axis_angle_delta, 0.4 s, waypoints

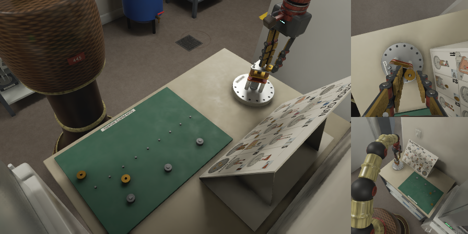R 682 430 151, -1 -1 -100, 99 -17 -1, 29. Base. Camera 935 -236 666, -45 44 -78, 68 73 2

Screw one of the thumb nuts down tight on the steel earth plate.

position: 0.0 0.0 0.0; rotation: 0.64 -0.76 -0.06 0.1; gripper: 0.0
base: 0.0 0.0 0.0
